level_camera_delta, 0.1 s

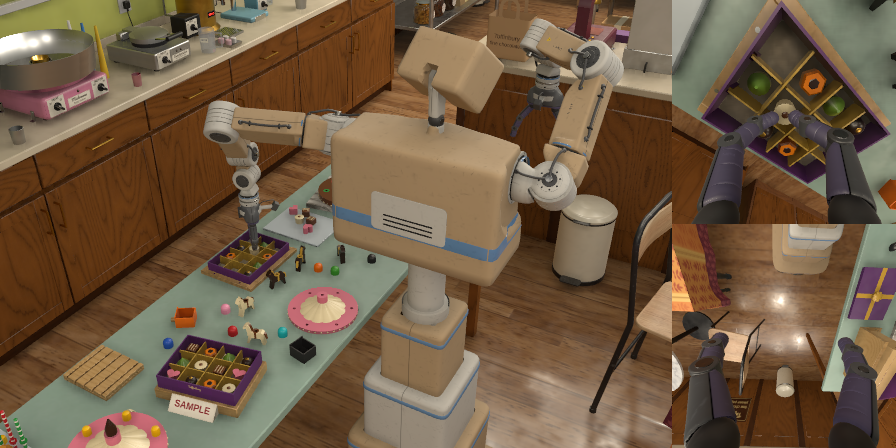R 525 872 1787, 0 100 0, -85 0 52, 126, tips 0 -74 146, 0 74 147. L -285 1244 1863, 0 100 0, 24 0 -97, 10, tips 0 13 146, 0 -14 146. Base. Camera 1298, -1 54 84, 100 3 0

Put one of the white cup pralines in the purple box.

R500500500500500500500 L500512500500500500490t500495498i500507497 B500500500
